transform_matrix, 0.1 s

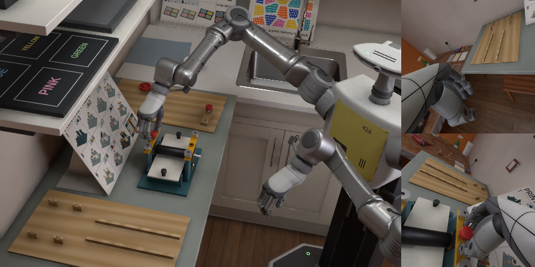R 633 -466 148, -1 -1 -100, 93 37 -1, 35, tips 14 25 134, 26 76 136, 6 76 135, -11 44 71. L 527 58 183, 0 -1 -100, -100 2 0, 30, tips 15 -28 134, 25 -74 135, 7 -73 135, -11 -74 131. Base. Camera 1345 787 1235, -48 -64 -60, -83 56 6
right matrix: -0.371 0.928 -0.010 0.633 0.928 0.371 -0.006 -0.466 -0.002 -0.011 -1.000 0.148; gripper: 0.035; thumb: 0.014 0.025 0.134; index: 0.026 0.076 0.136; middle: 0.006 0.076 0.135; ring: -0.011 0.044 0.071
left matrix: -0.025 -1.000 0.000 0.527 -1.000 0.025 -0.007 0.058 0.007 0.000 -1.000 0.183; gripper: 0.030; thumb: 0.015 -0.028 0.134; index: 0.025 -0.074 0.135; middle: 0.007 -0.073 0.135; ring: -0.011 -0.074 0.131
base: 0.000 0.000 0.000

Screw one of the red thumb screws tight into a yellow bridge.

right matrix: -0.686 0.728 -0.008 0.635 0.728 0.686 -0.008 -0.465 -0.001 -0.011 -1.000 0.150
left matrix: -0.025 -1.000 0.000 0.526 -1.000 0.025 -0.007 0.058 0.007 0.000 -1.000 0.183; gripper: 0.029
